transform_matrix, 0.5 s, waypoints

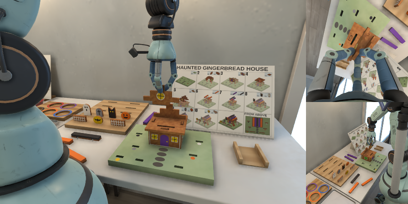R 304 -190 226, -6 0 -100, 100 0 -6, 7, tips 0 -14 146, 8 6 144, -8 6 144. Base. Camera -217 -313 373, 90 26 -34, 27 -96 -2
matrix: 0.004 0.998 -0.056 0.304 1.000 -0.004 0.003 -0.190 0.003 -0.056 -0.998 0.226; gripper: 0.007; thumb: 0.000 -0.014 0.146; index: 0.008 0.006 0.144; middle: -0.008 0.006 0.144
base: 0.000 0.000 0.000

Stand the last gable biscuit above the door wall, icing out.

matrix: 0.004 0.998 -0.063 0.293 1.000 -0.004 -0.005 -0.208 -0.005 -0.063 -0.998 0.160; gripper: 0.000; thumb: 0.000 -0.010 0.144; index: 0.006 0.004 0.143; middle: -0.006 0.003 0.143
